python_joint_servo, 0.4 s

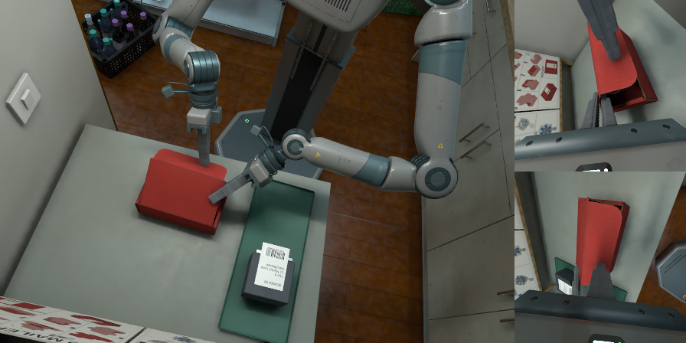R joints 27 19 -38 121 31 -96 123, 565 -53 1003, 39 32 -87, -84 -26 -47, 0. L joints 47 35 -82 114 5 -53 1, 627 26 977, 69 -44 -57, -69 -15 -71, 6. Torso joints 892. Base. Camera 960 189 1909, -44 -10 -89, -51 85 15
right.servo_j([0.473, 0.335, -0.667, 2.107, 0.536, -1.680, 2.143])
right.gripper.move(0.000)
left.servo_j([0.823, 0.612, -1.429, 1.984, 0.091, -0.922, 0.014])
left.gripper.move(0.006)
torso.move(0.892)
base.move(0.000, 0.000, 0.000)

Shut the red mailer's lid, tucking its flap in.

right.servo_j([0.427, 0.333, -0.687, 2.020, 0.457, -1.519, 2.084])
left.servo_j([0.837, 0.611, -1.430, 1.981, 0.124, -0.929, 0.011])
left.gripper.move(0.000)
